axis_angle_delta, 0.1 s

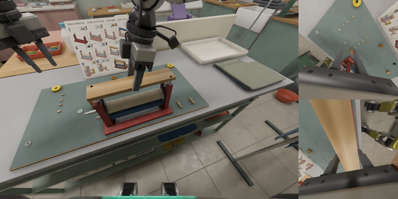R 383 51 1087, -9 24 -97, -94 -34 0, 57. L 420 330 1120, 0 0 -100, 82 -57 0, 34. Base. Head 0 50. Camera 117 0 1310, 64 0 -77, 0 -100 0

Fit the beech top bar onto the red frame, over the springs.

right position: 0.0 0.0 -0.4; gripper: 4.7
left position: 0.0 0.0 0.0
base: 0.0 0.0 0.0
